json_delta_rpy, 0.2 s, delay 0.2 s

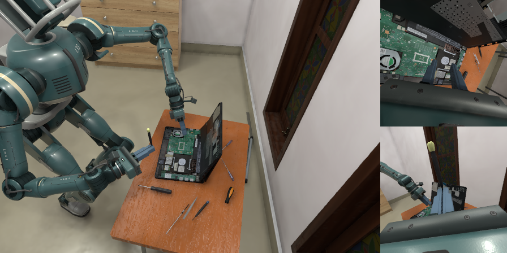R 505 -105 332, 50 86 7, 86 -50 9, 1. L 518 197 141, 43 -31 -85, 35 -81 47, 31. Base. Camera 828 -630 1069, -23 67 -71, 93 37 5

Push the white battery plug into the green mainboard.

{"right": {"position": {"x": 13.1, "y": -37.9, "z": -8.5}, "rotation": {"roll": -0.6, "pitch": 3.7, "yaw": -9.1}, "grip": 0.00}, "left": {"position": {"x": 0.7, "y": 28.6, "z": -19.3}, "rotation": {"roll": 8.1, "pitch": -0.2, "yaw": -0.4}}}
